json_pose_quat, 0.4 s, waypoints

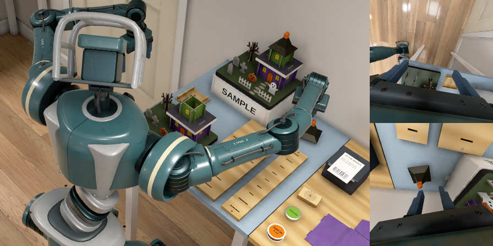R 684 -347 109, 38 9 -92, -27 96 -1, 38. L 449 229 162, 0 0 -100, 99 -14 0, 110. Base. Camera -681 -666 1320, 61 36 -71, 58 -81 9
{"right": {"position": [0.684, -0.347, 0.109], "rotation": [0.196, -0.133, 0.971, 0.020], "gripper": 0.038}, "left": {"position": [0.449, 0.229, 0.162], "rotation": [0.000, -0.755, -0.656, 0.000], "gripper": 0.110}, "base": [0.000, 0.000, 0.000]}

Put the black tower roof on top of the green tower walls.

{"right": {"position": [0.713, -0.378, 0.087], "rotation": [0.215, -0.073, 0.974, 0.021]}, "left": {"position": [0.450, 0.229, 0.162]}}
